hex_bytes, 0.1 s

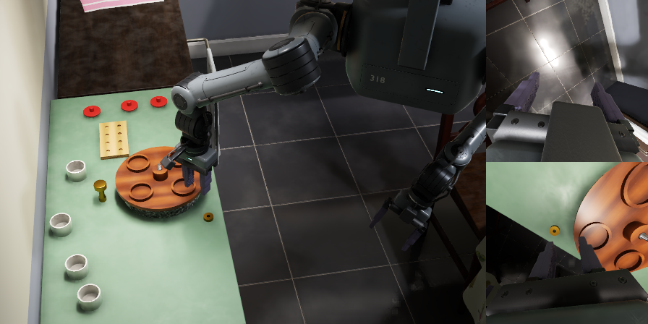R -113 1229 1251, 0 100 0, -83 0 56, 41. L 396 1404 1242, -45 89 -12, -82 -35 46, 94. Base. Camera 2193, 0 68 74, 100 0 0

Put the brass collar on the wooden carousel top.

80A7968CA80080080091A800800800800800800000800800800
